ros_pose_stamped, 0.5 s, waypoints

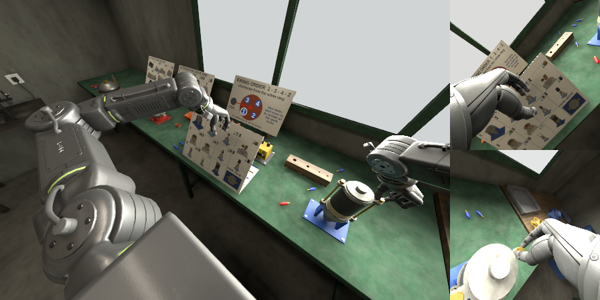R 580 -171 247, 1 0 -100, 44 -90 1, 3, tips 14 28 104, 13 49 106, 5 38 53, -8 36 47, -18 35 43. L 454 357 317, 0 0 -100, -98 17 0, 33, tips 12 -16 105, 20 -62 105, 5 -63 106, -8 -34 55, -18 -33 50. Base. Camera 118 53 663, 55 45 -71, 64 -77 0
right_pose: {position: {x: 0.5801, y: -0.1709, z: 0.2475}, orientation: {x: 0.975, y: 0.224, z: 0.004, w: 0.002}}
right_gripper: {position: 0.0026}
right_thumb: {thumb_x: 0.0140, thumb_y: 0.0284, thumb_z: 0.1043}
right_index: {index_x: 0.0132, index_y: 0.0491, index_z: 0.1056}
right_middle: {middle_x: 0.0054, middle_y: 0.0381, middle_z: 0.0530}
right_ring: {ring_x: -0.0083, ring_y: 0.0355, ring_z: 0.0470}
right_little: {little_x: -0.0185, little_y: 0.0351, little_z: 0.0429}
left_pose: {position: {x: 0.4543, y: 0.3572, z: 0.3172}, orientation: {x: 0.642, y: -0.766, z: 0.001, w: 0.002}}
left_gripper: {position: 0.0334}
left_thumb: {thumb_x: 0.0124, thumb_y: -0.0163, thumb_z: 0.1047}
left_index: {index_x: 0.0197, index_y: -0.0619, index_z: 0.1052}
left_middle: {middle_x: 0.0049, middle_y: -0.0627, middle_z: 0.1056}
left_ring: {ring_x: -0.0081, ring_y: -0.0338, ring_z: 0.0551}
left_little: {little_x: -0.0182, little_y: -0.0330, little_z: 0.0503}
base: {forward: 0.0000, left: 0.0000, turn_left: 0.000}

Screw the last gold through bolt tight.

right_pose: {position: {x: 0.5786, y: -0.1696, z: 0.2474}, orientation: {x: 0.817, y: 0.577, z: -0.002, w: -0.002}}
right_gripper: {position: 0.0075}
right_thumb: {thumb_x: 0.0144, thumb_y: 0.0247, thumb_z: 0.1043}
right_index: {index_x: 0.0129, index_y: 0.0528, index_z: 0.1055}
right_middle: {middle_x: 0.0053, middle_y: 0.0381, middle_z: 0.0528}
right_ring: {ring_x: -0.0084, ring_y: 0.0348, ring_z: 0.0476}
right_little: {little_x: -0.0179, little_y: 0.0342, little_z: 0.0429}
left_pose: {position: {x: 0.4539, y: 0.3565, z: 0.3176}, orientation: {x: 0.641, y: -0.767, z: 0.002, w: 0.000}}
left_gripper: {position: 0.0339}
left_thumb: {thumb_x: 0.0123, thumb_y: -0.0163, thumb_z: 0.1047}
left_index: {index_x: 0.0196, index_y: -0.0618, index_z: 0.1052}
left_middle: {middle_x: 0.0049, middle_y: -0.0637, middle_z: 0.1055}
left_ring: {ring_x: -0.0081, ring_y: -0.0335, ring_z: 0.0546}
left_little: {little_x: -0.0180, little_y: -0.0330, little_z: 0.0504}
base: {forward: -0.0004, left: -0.0001, turn_left: 0.000}
